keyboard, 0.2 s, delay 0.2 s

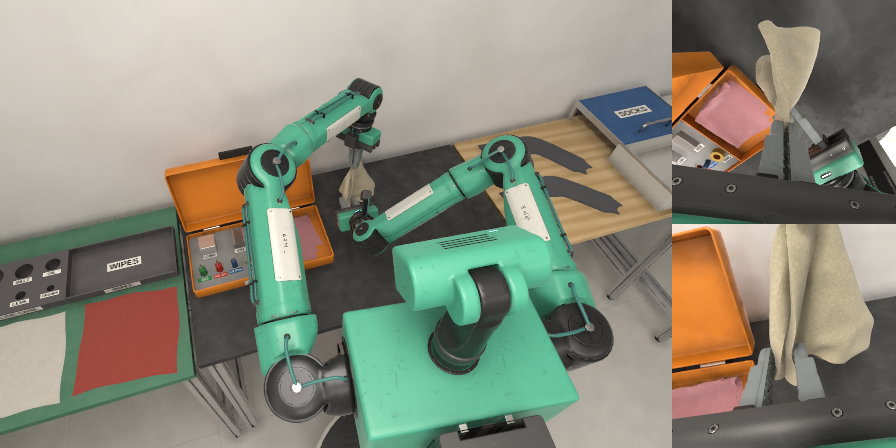R 29 983 840, -27 34 90, 96 0 29, 20. L 48 873 885, -9 99 -13, 82 0 -57, 3. Base. Camera 1142, 0 79 61, 100 0 0

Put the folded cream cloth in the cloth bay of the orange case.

R> x13 L> z2
